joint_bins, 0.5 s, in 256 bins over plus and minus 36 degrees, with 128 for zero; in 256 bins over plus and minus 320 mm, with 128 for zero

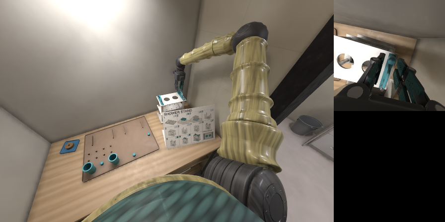R joints 133 49 12 77 -50 -61 15, 776 -656 284, 0 0 -100, -28 -96 0, 32. Torso joints 775. Base. Head -36 43. Camera 119 -51 828, 59 -42 -69, -58 -81 0

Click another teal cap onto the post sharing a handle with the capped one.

160 119 116 193 114 146 171 73 128 128 128 128 128 128
